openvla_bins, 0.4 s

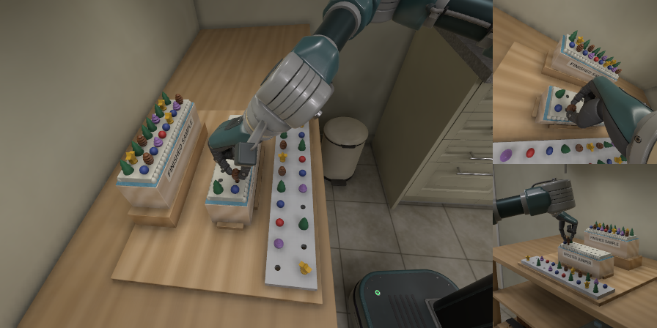R -23 15 489, 9 65 75, -88 -30 36, 6, tips 15 31 124, 16 59 126, 7 45 63, -10 42 56, -22 42 51. Camera 518, -10 -65 -75

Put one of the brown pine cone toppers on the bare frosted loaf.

129 133 133 128 128 128 0 128 128 128 128 128 128 128 128 128 128 128 128 128 128 128
